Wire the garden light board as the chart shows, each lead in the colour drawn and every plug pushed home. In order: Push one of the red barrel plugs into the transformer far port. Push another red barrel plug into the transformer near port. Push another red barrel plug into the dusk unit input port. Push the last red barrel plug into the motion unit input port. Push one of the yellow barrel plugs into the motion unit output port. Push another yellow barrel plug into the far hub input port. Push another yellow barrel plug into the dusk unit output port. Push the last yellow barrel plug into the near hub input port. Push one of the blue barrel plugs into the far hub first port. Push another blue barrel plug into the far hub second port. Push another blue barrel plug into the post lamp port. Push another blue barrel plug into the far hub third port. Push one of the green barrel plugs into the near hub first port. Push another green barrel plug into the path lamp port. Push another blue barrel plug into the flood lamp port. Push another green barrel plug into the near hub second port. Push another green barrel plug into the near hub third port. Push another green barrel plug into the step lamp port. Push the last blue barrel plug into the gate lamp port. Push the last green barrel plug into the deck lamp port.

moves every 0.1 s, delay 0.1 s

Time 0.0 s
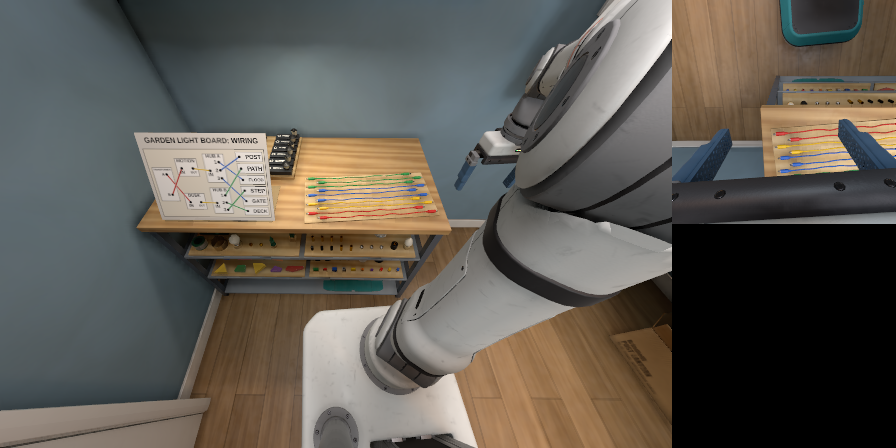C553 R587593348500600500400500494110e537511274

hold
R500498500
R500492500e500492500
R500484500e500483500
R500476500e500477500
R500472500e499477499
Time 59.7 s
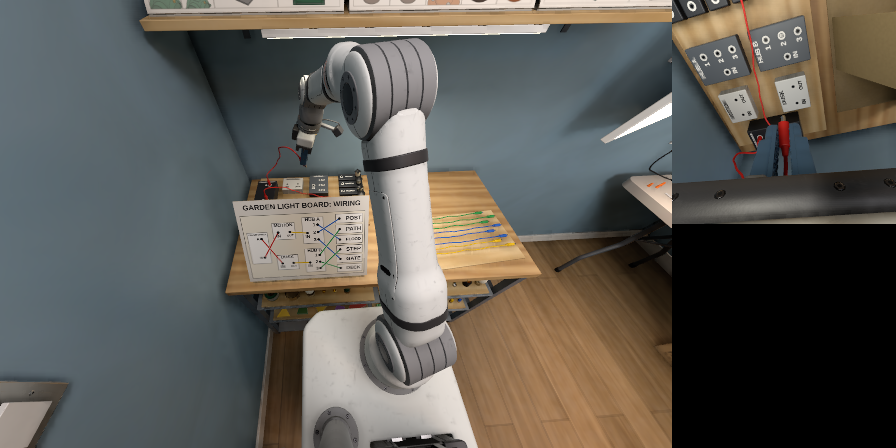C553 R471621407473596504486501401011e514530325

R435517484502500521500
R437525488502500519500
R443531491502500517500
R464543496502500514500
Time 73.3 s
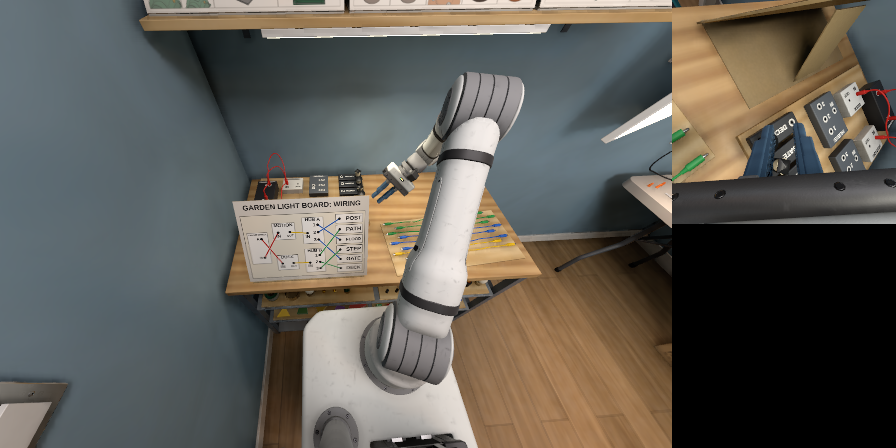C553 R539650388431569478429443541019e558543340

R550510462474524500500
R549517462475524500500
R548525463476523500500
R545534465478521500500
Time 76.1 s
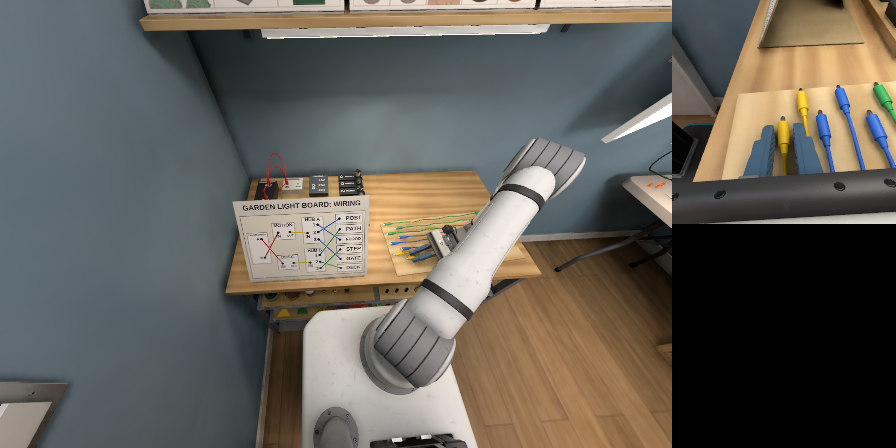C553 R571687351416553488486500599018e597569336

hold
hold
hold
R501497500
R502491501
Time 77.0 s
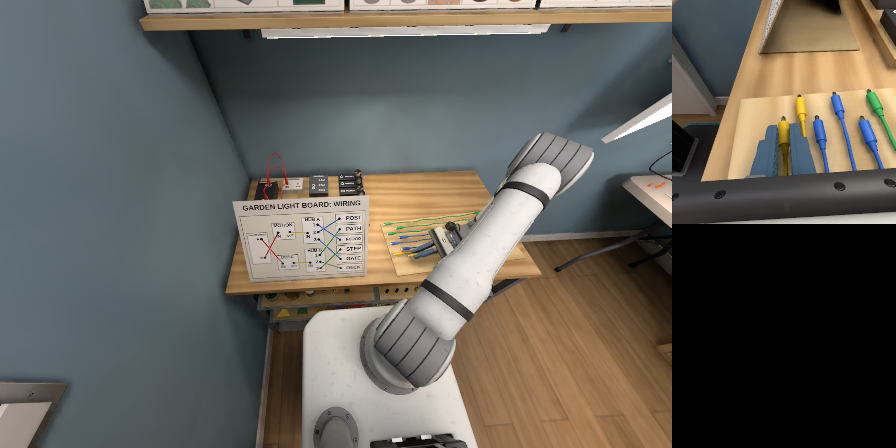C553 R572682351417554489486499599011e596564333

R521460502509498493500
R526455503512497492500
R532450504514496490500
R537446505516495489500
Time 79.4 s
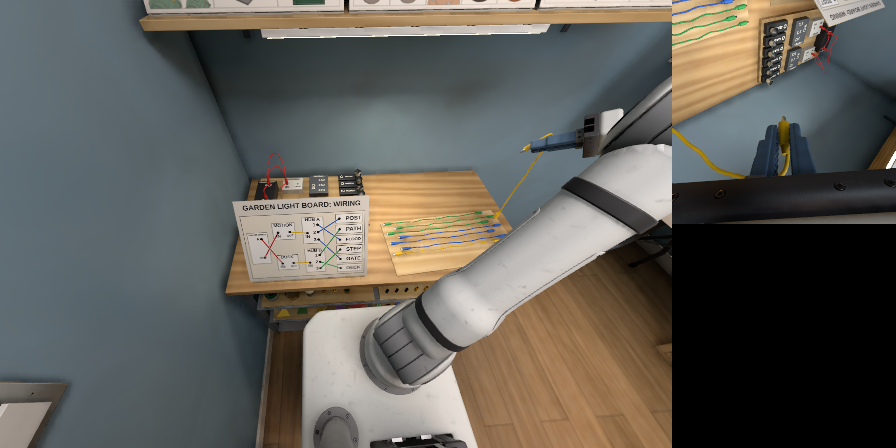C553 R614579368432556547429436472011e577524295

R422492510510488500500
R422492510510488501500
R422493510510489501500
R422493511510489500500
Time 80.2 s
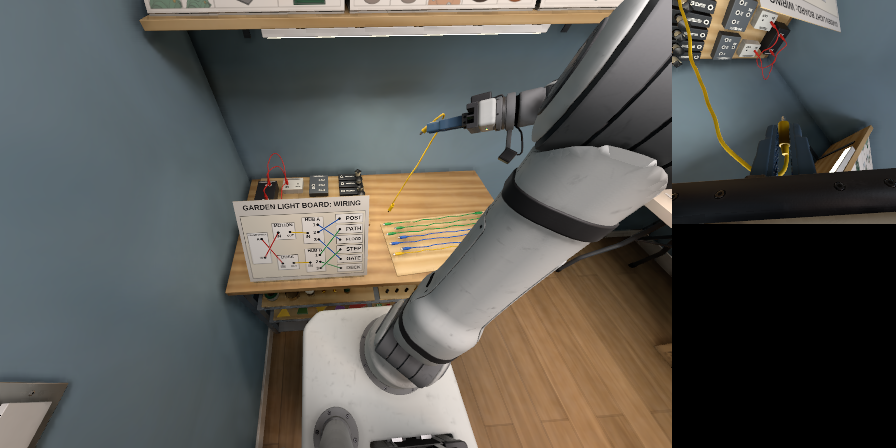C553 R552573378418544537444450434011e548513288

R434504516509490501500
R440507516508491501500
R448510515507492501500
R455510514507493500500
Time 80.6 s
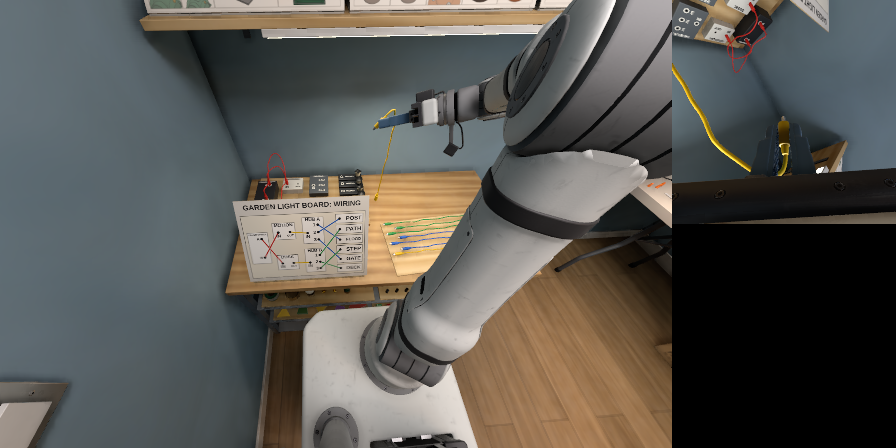C553 R522574385412538529456460419011e542513291

R464510513505494500500
R471511512504495500500
R480512510503496500500
R486511507
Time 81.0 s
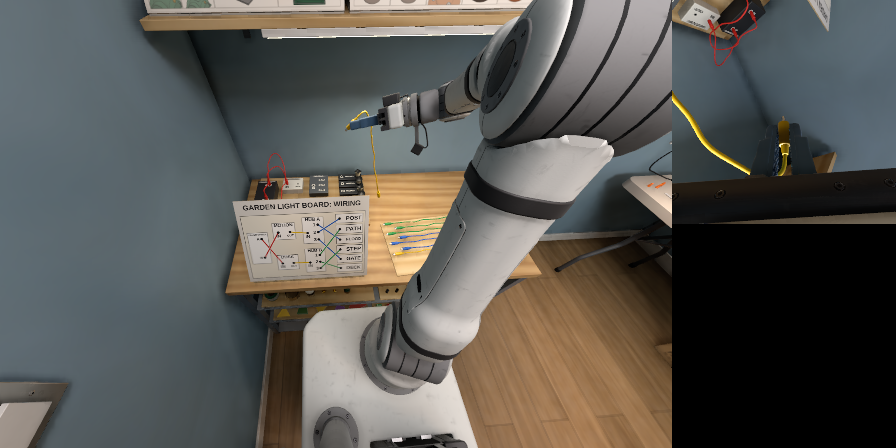C553 R510578389410537524463466414011e541514295

R492508504501499500500
R496506502
R499504500
hold
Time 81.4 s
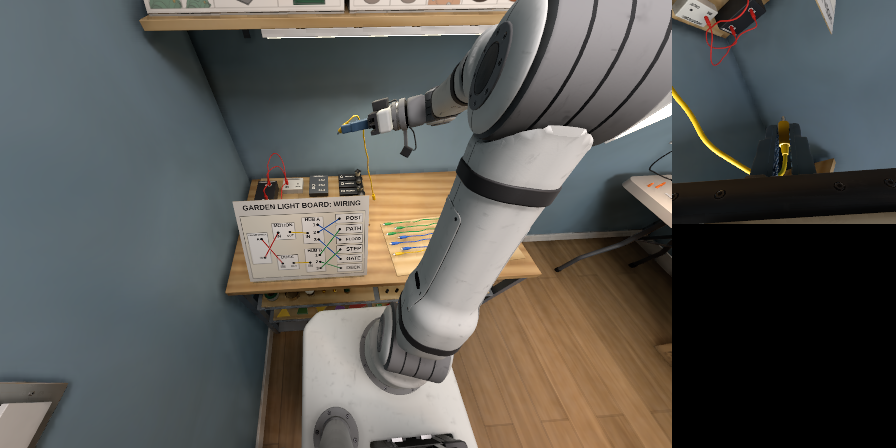C553 R506582391410536523465468412011e540515299

hold
hold
hold
hold
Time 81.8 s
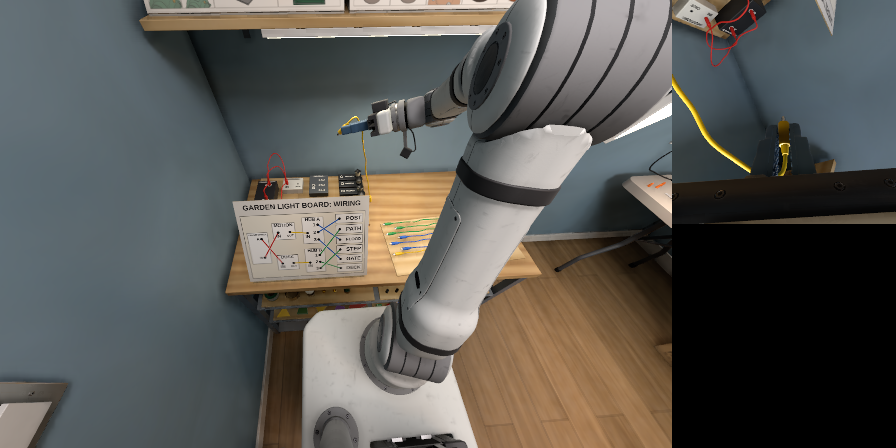C553 R506582391410536523465468412011e540515299

hold
hold
hold
hold
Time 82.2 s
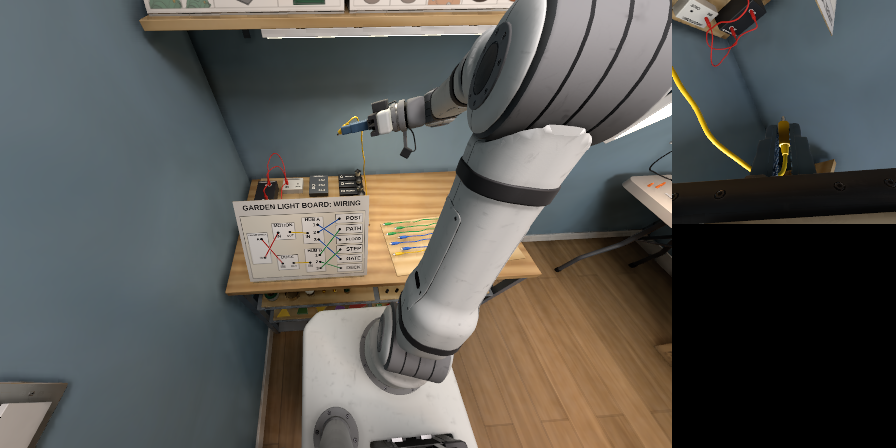C553 R506582391410536523465468412011e540515299

hold
hold
hold
hold
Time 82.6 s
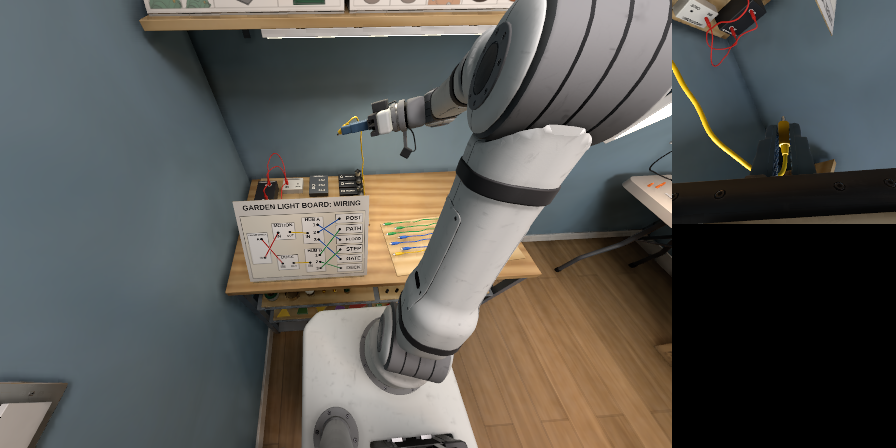C553 R506582391410536523465468412011e540515299

hold
hold
hold
hold
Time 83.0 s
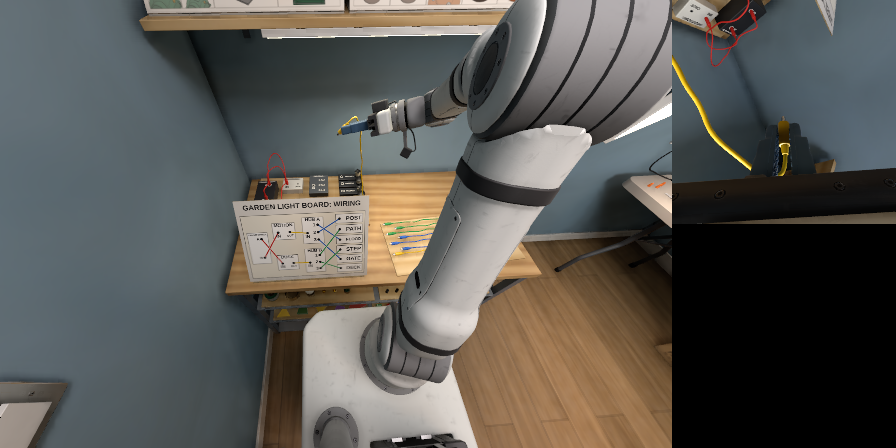C553 R506582391410536523465468412011e540515299

hold
hold
hold
hold
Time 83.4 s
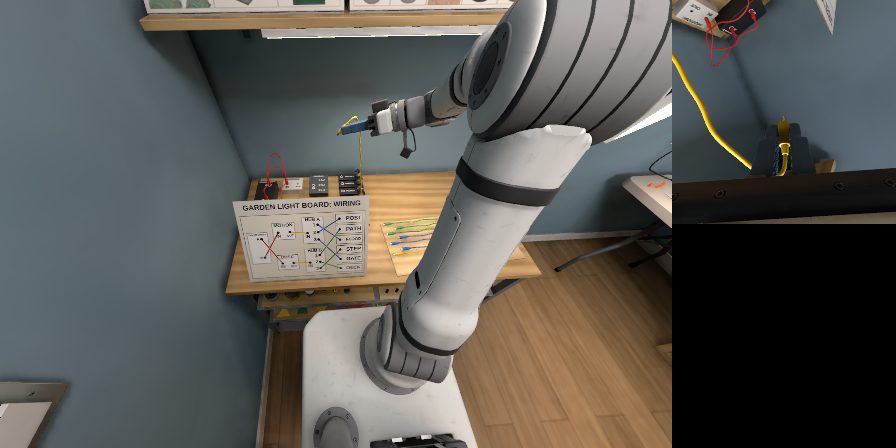C553 R506582391410536523465468412011e540515299

hold
hold
hold
hold
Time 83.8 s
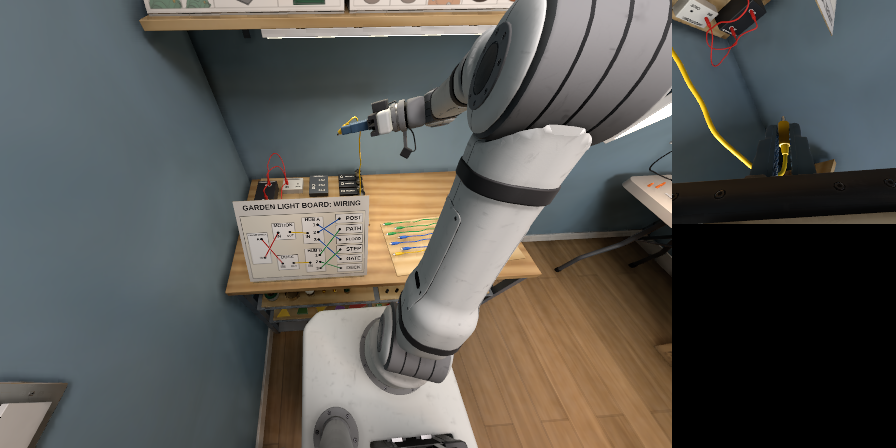C553 R506582391410536523465468412011e540515299

hold
hold
hold
hold
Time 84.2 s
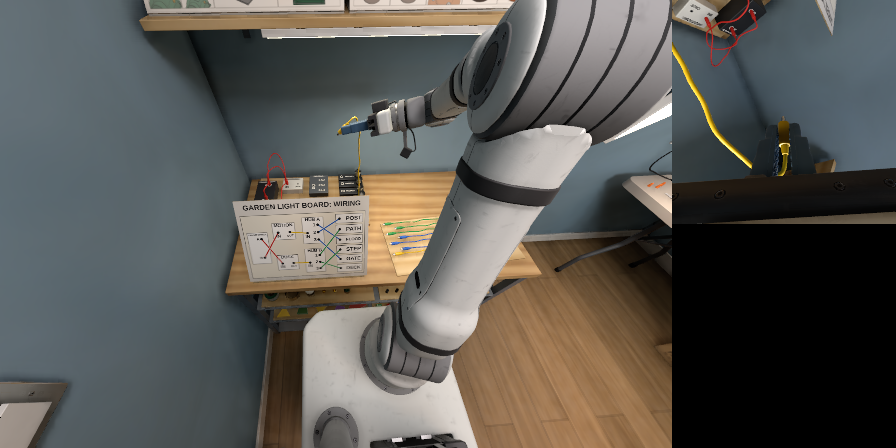C553 R506582391410536523465468412011e540515299

hold
hold
hold
hold
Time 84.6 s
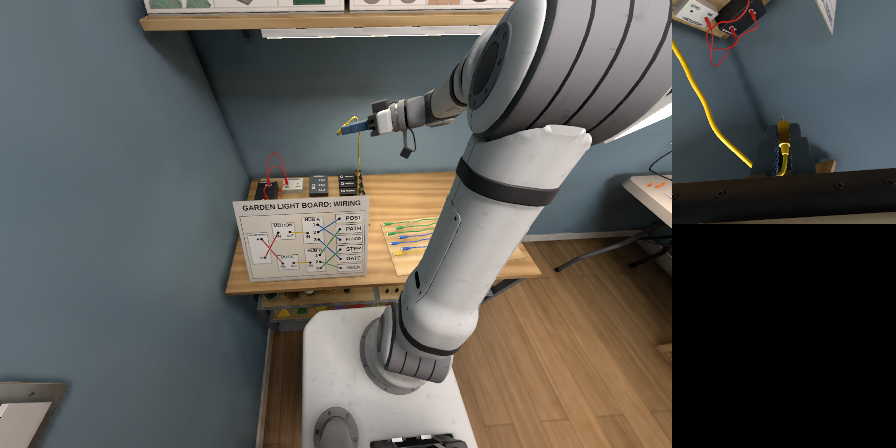C553 R506582391410536523465468412011e540515299

hold
hold
hold
hold
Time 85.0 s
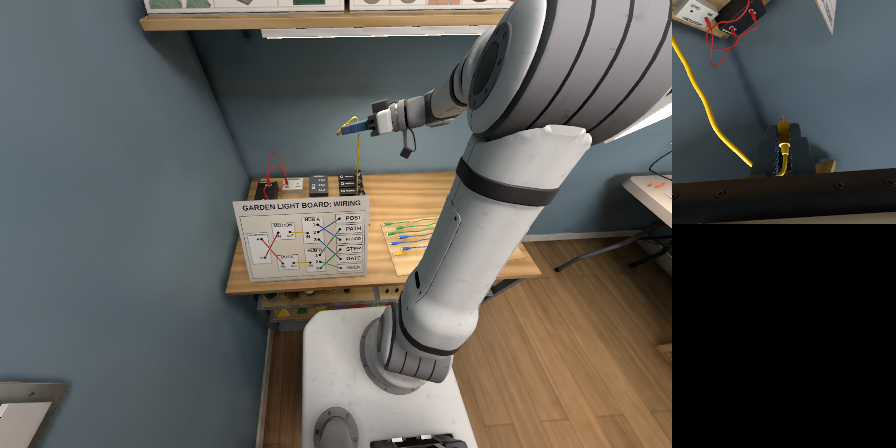C553 R506582391410536523465468412011e540515299

hold
hold
hold
hold
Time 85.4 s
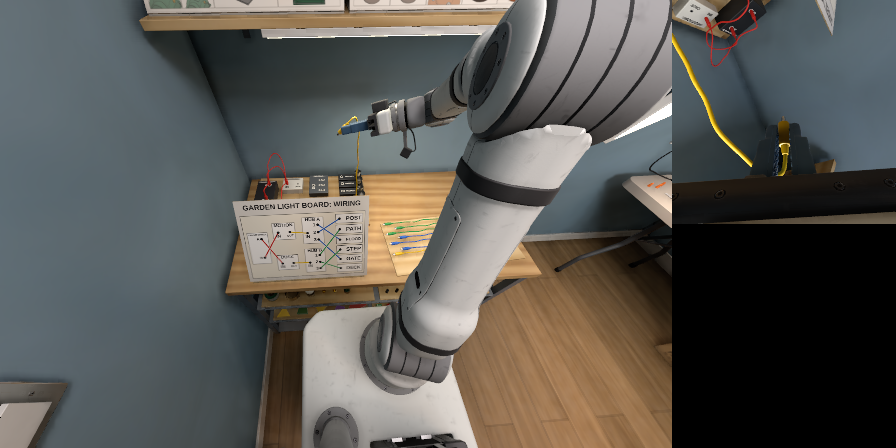C553 R506582391410536523465468412011e540515299

hold
hold
hold
hold
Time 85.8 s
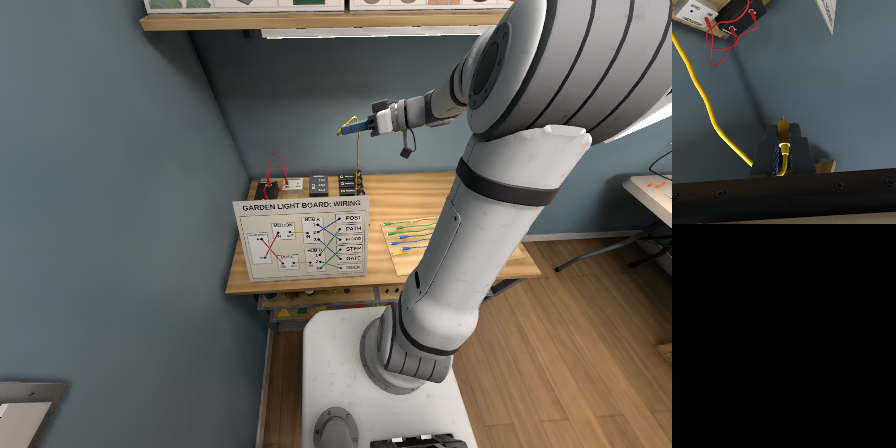C553 R506582391410536523465468412011e540515299

hold
hold
hold
hold
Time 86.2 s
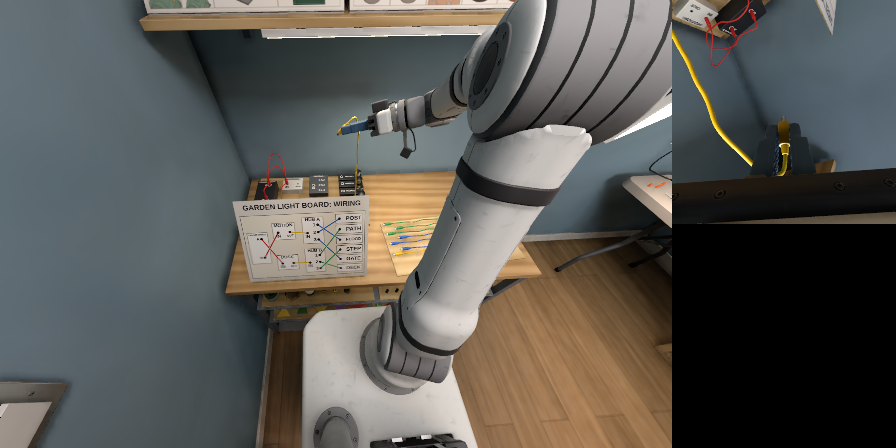C553 R506582391410536523465468412011e540515299

hold
R500501500
R499510499
R498521497501500501500
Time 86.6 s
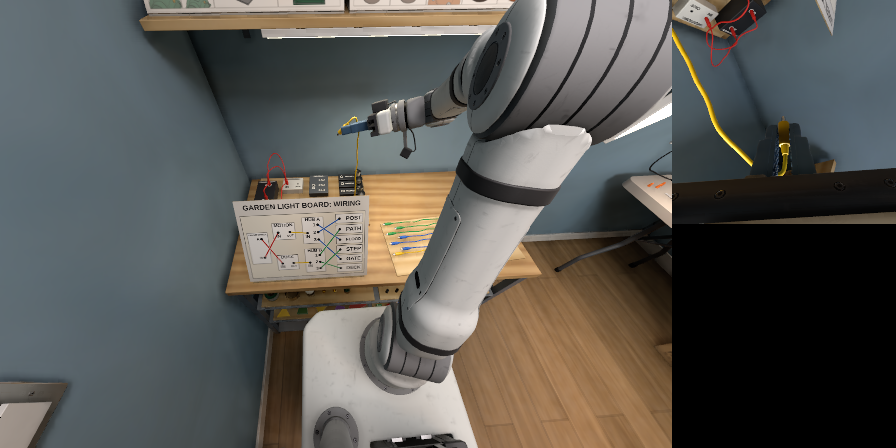C553 R506582391410536523465468412011e540515299

R495528498502501500500
R491528500503501499500
R482525505505502496500
R474523511507503495500
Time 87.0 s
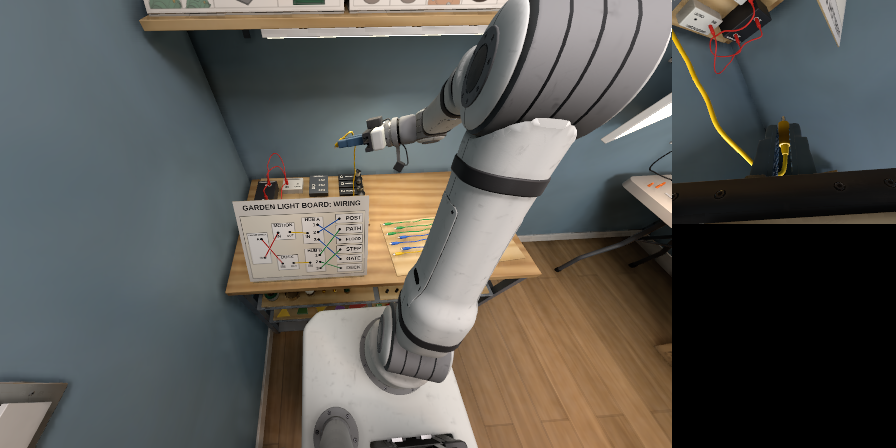C553 R502594391410536526463472411011e540517304

R462524517510504492500
R454528523513505490500
R451532528512505489500
R454536531510504488500
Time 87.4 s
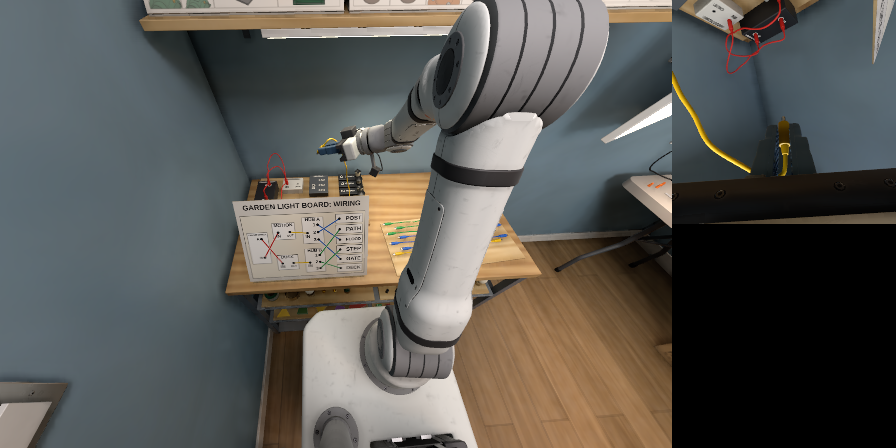C553 R485605400417543536456491411011e534519310

R460540534506503488500
R465544536502502487500
R470547537499502487500
R474549538497502487500
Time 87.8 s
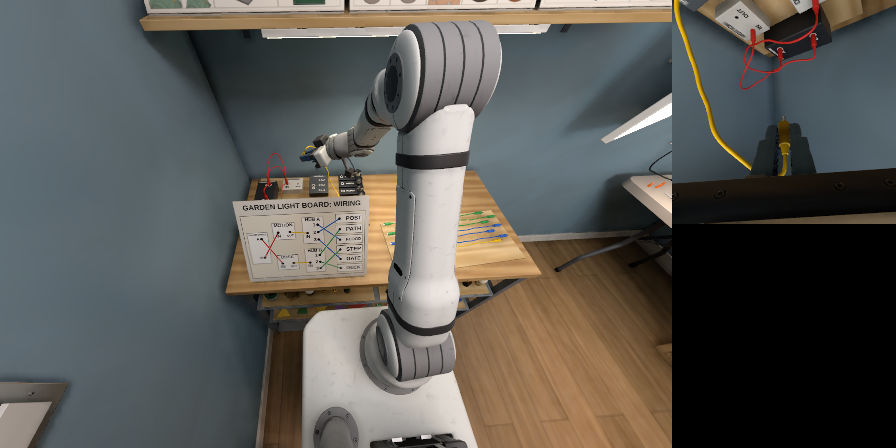C553 R471623414427555540453502412011e524527324

R477550538495501487500
R480550538493501487500
R484549536493501488500
R488548533493501488500
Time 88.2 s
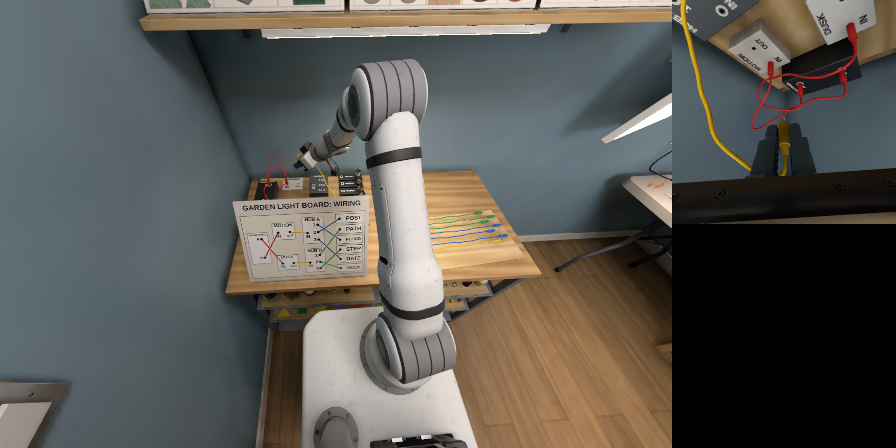C553 R463643429438570535453503412011e516542340

R492545529493500488500
R495541526493500489500
R497536521494501492500
R496531515496501494500
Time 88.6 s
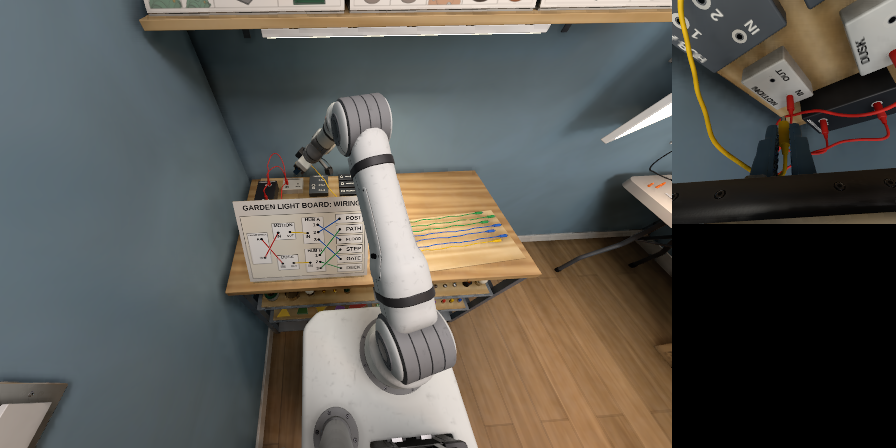C553 R460658439448581528454501411011e511554349

R496525509498500495500
R496520506499500497500
R498512503
hold
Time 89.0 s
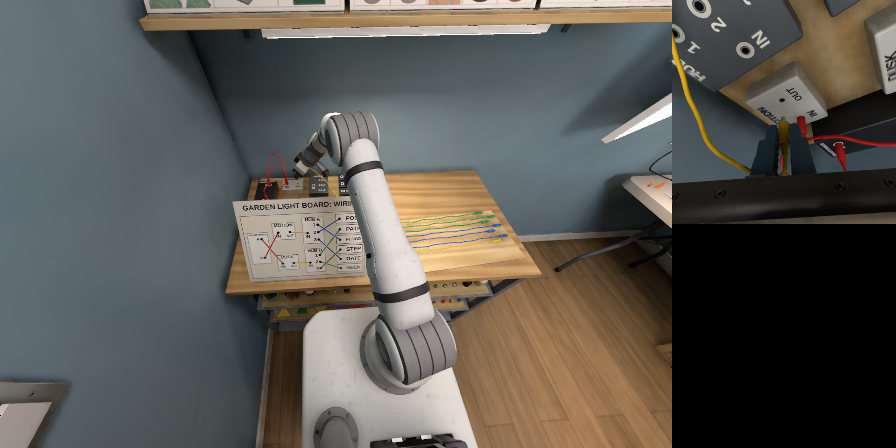C553 R459668443453584525453500412011e508565355

R500499500500500500500
hold
hold
hold
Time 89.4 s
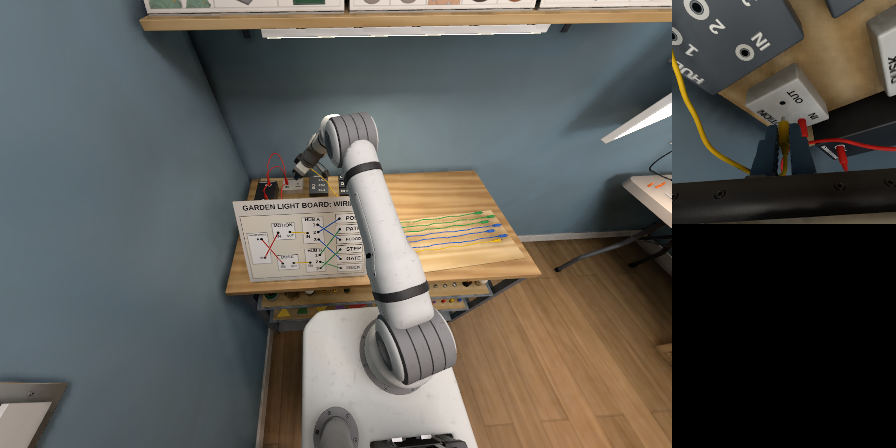C553 R458669443453584525453500412011e507566355

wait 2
R500504500
R501507500
R501509500
R500509499
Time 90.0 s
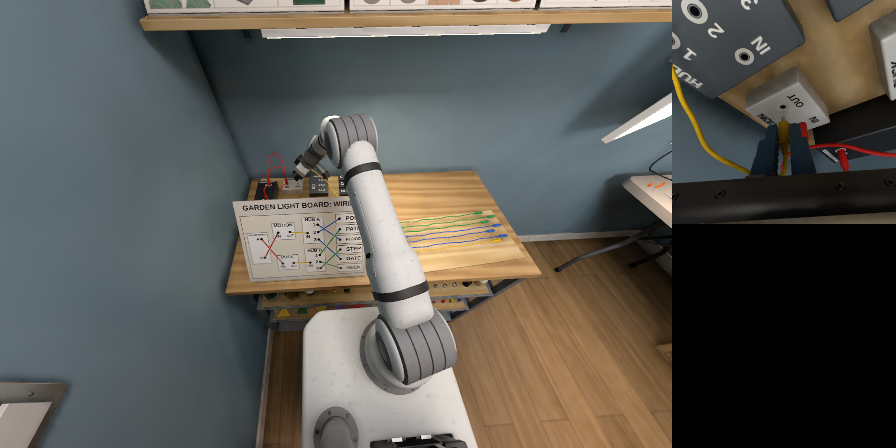C553 R459671443453584525453500412011e507567356

R500509499
R500509499
R500509500
R500511500
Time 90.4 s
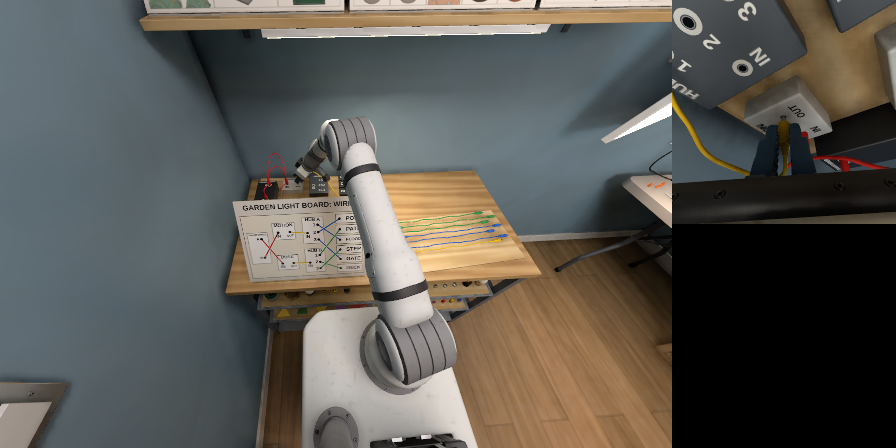C553 R459674443453584525453500412011e507569357

R500514500
R501515500
R500515500
R499510500
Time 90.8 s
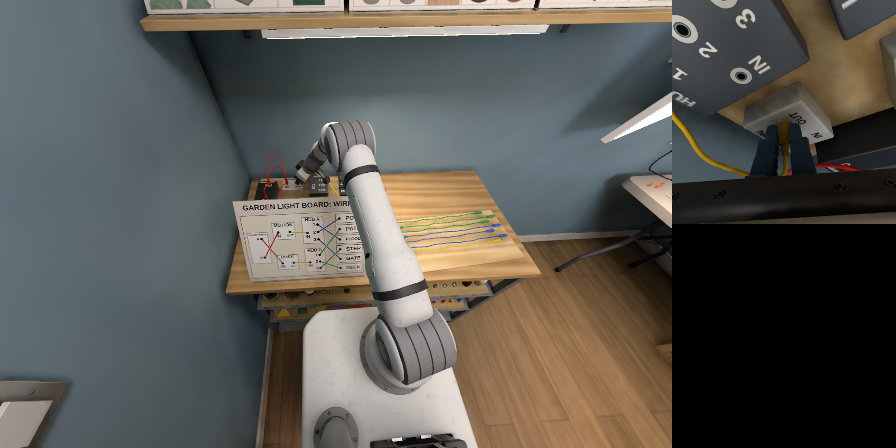C553 R458676443452584526454500411011e507571358

R499507500
R500503500
hold
hold
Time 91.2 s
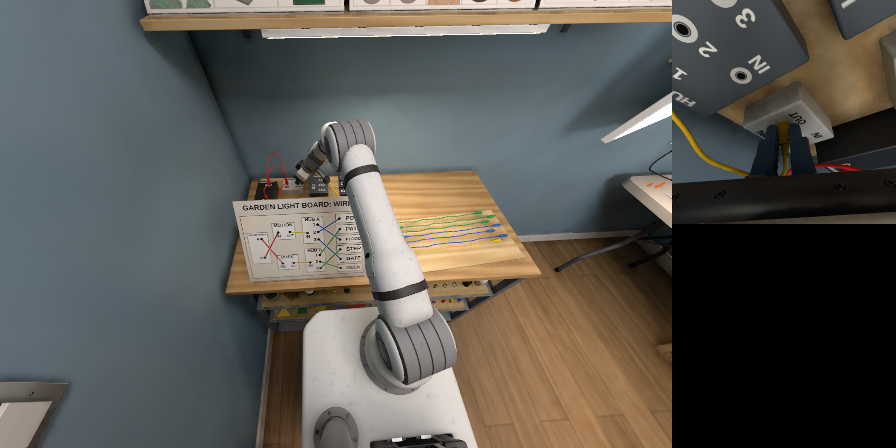C553 R459676443452584525453500412011e507570358

R500501500500500499510
R501498500500500500508
R507486497
R515471492499501498500
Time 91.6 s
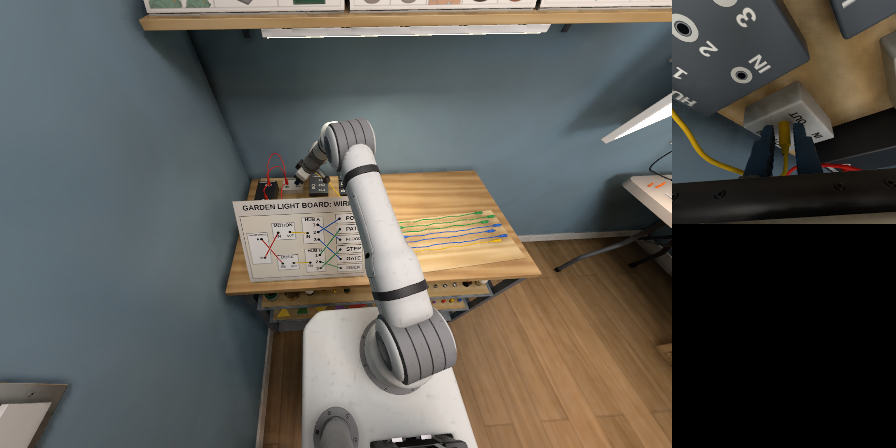C553 R459675443452584525453500412019e507570357

R529461484495503491500
R540463476490506484500
R547474473485509478500
R548486472481510474500
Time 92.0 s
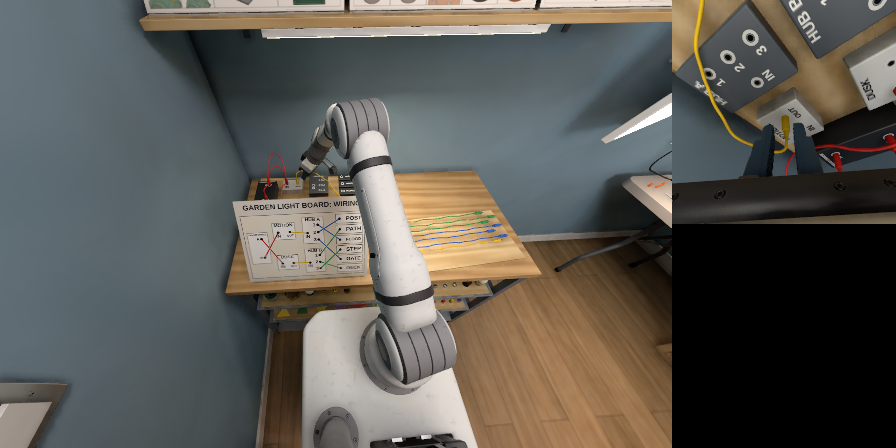C553 R473661434470594518447499415019e511554350

R545498475479511472500
R541504477478511471500
R538508479477511472500
R536510480476511473500
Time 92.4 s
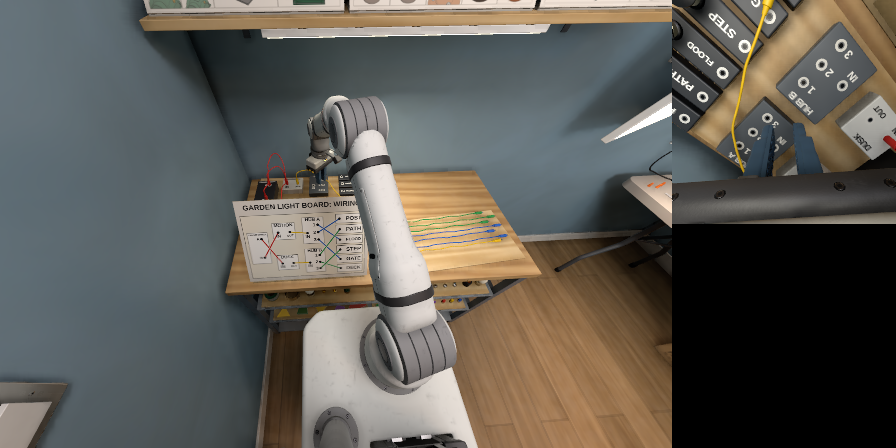C553 R490661425506599490434496425019e509559352

R534512481475511474500
R532512481475510475500
R528512482477510476500
R525511484479509478500
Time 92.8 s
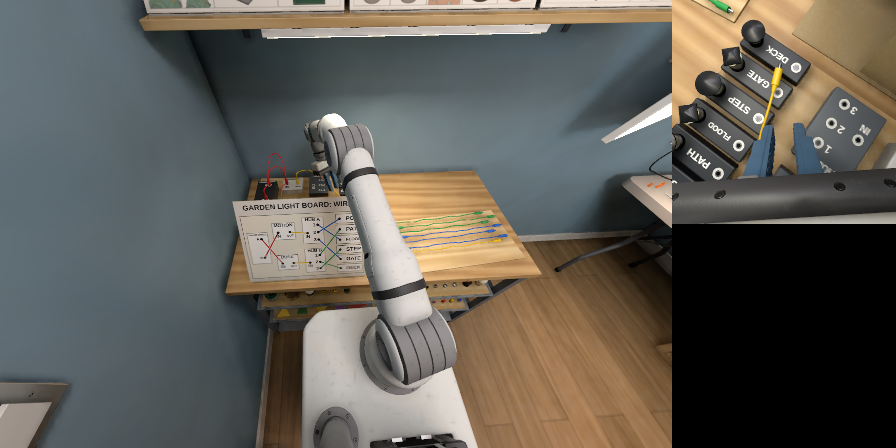C553 R501665418531586459424496435019e507574359

R519509487483507483500
R513506491488505488500
R507502495494503494500
hold
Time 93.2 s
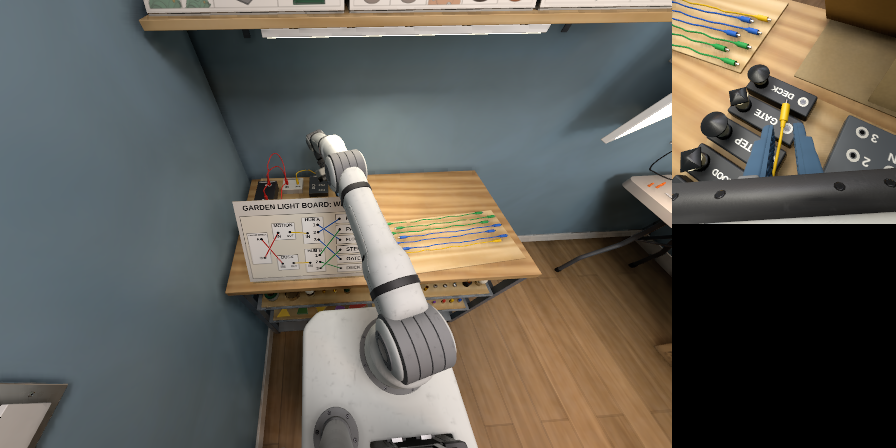C553 R508667414542568440418500442019e506594365

R500500499
hold
hold
hold
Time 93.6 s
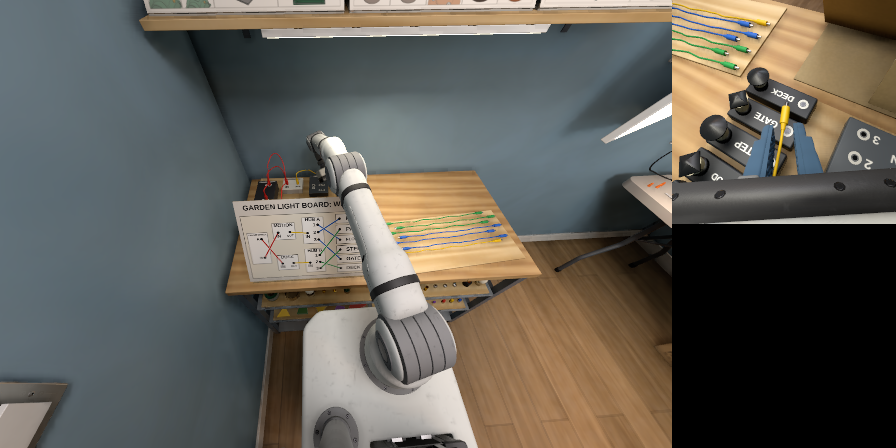C553 R508668413542567439418500443019e506596365

R506508493500502500500
R511515486501504501500
R513518483502504501500
R510516485502504501500
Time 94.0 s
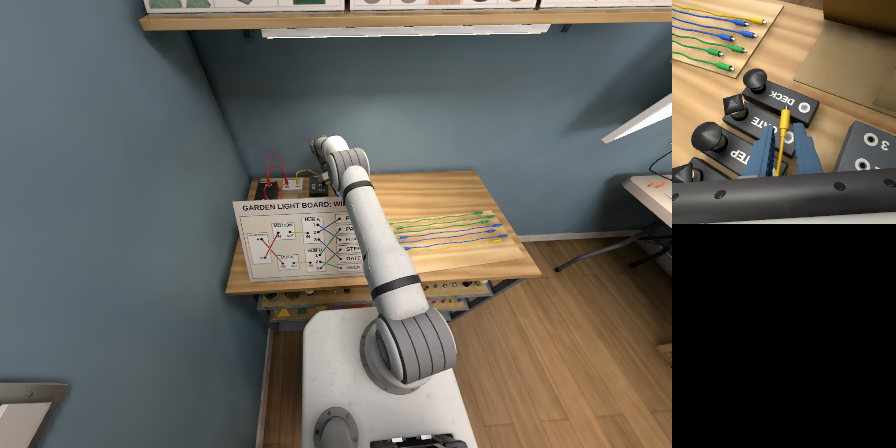C553 R511672410540568438416500446019e508593365

R507514489
R505511493
R503509495
R502509496
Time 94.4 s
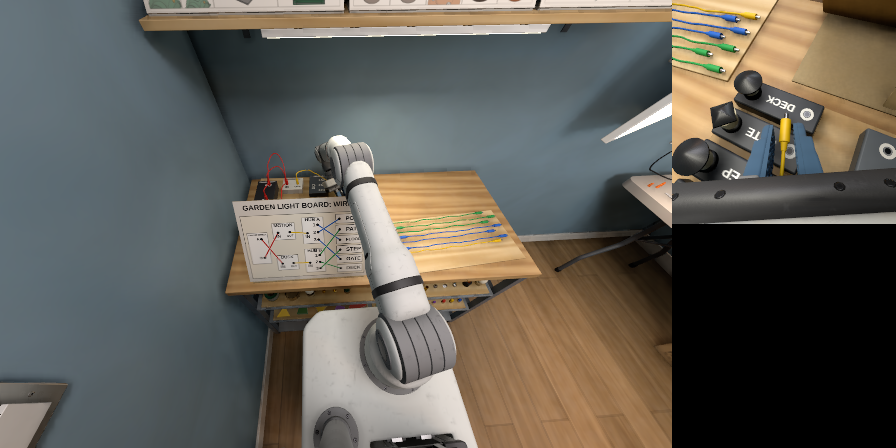C553 R514677405538569438415500448019e510589365

R502506498
R501503499
R500501499500500501481
hold
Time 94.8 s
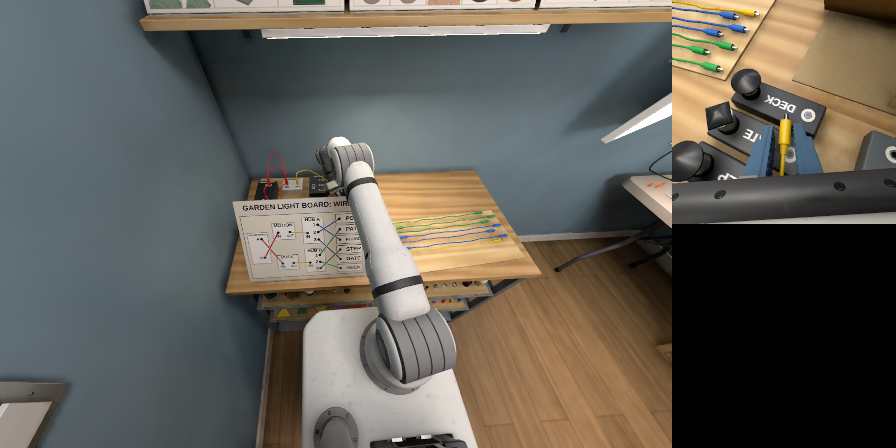C553 R514679405538569438415500448019e510589365

hold
hold
hold
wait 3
R496491503506498504500
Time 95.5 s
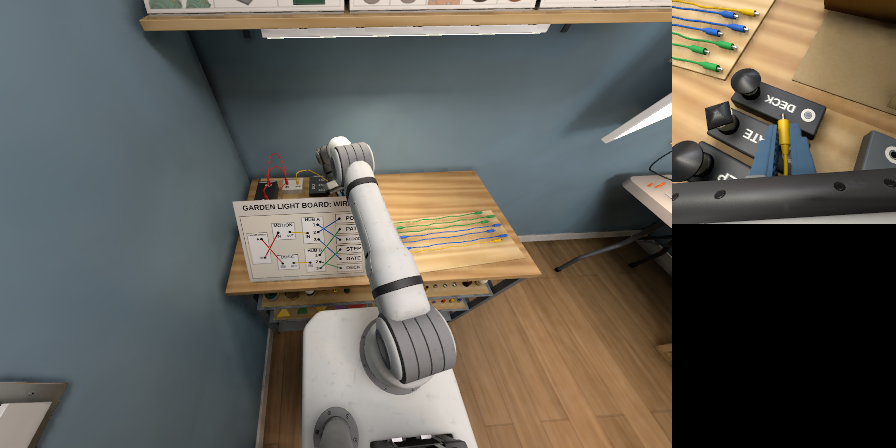C553 R514679405538569438415500448011e510589365

R492479507513496509500
R488467511520494515500
R486464514523493519500
R484466518525492521500
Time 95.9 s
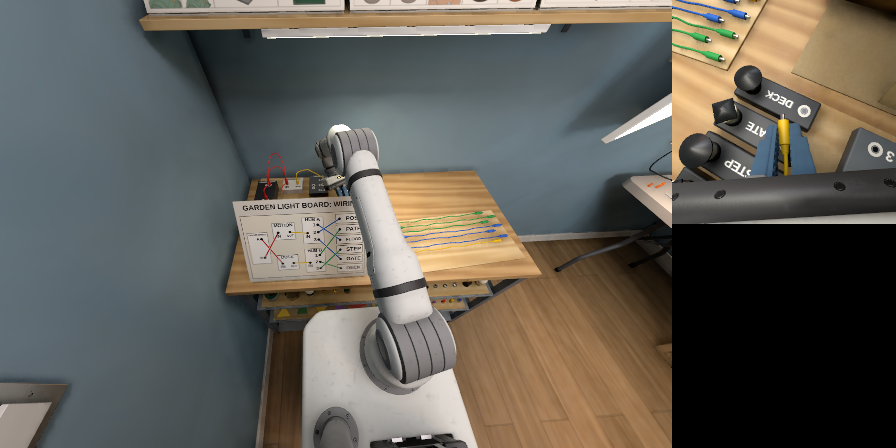C553 R511672407532581451417499444011e511574360

R482471520525491522500
R482477521524490523500
R482482522523490524500
R482488524522489525500
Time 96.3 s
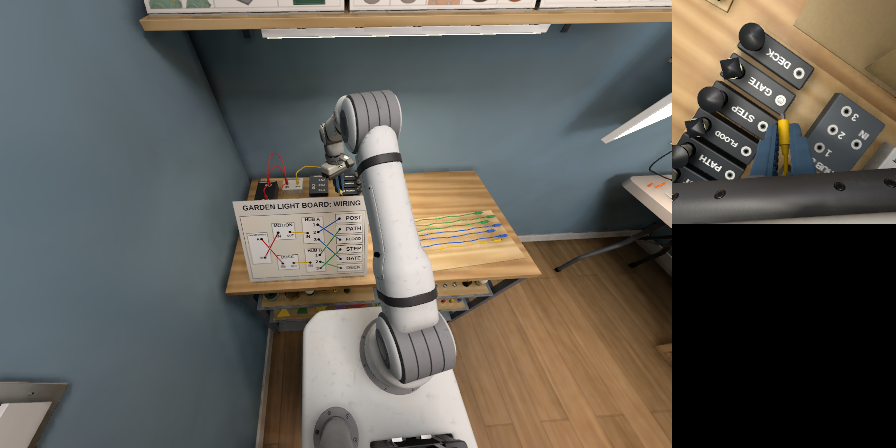C553 R505661415509599486426497433011e516551348

R481492525522488525500
R481497526521487526500
R479501526521487526500
R476508528520486526500
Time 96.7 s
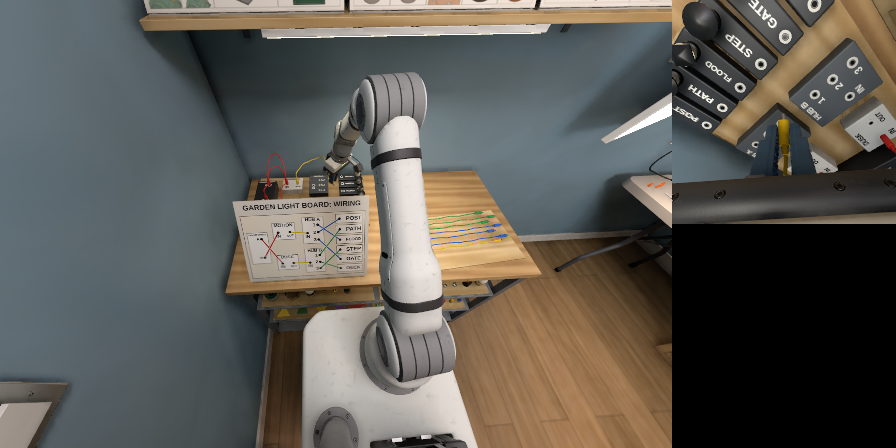C553 R496657426470594517441496419011e524545344

R471514530518486524500
R466523529514487520500
R464528525509490515500
R467524517505493509500
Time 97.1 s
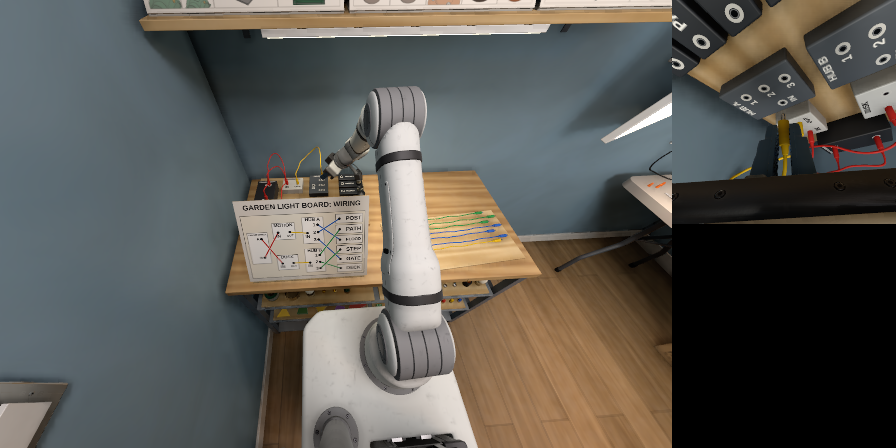C553 R486662436444578528455500410011e525554351

R475515510502497505500
R485506504
hold
hold
